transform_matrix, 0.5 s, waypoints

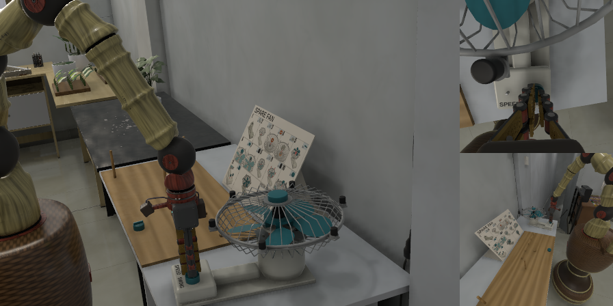R 424 -252 815, 0 0 -100, -11 -99 0, 5. Base. Camera 207 -1337 1476, 28 90 -33, 94 -32 -8
matrix: 0.993 -0.115 0.004 0.424 -0.115 -0.993 0.001 -0.252 0.004 -0.001 -1.000 0.815; gripper: 0.005
base: 0.000 0.000 0.000

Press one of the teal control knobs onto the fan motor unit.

matrix: 0.993 -0.115 0.004 0.424 -0.115 -0.993 0.000 -0.252 0.004 -0.001 -1.000 0.815; gripper: 0.017
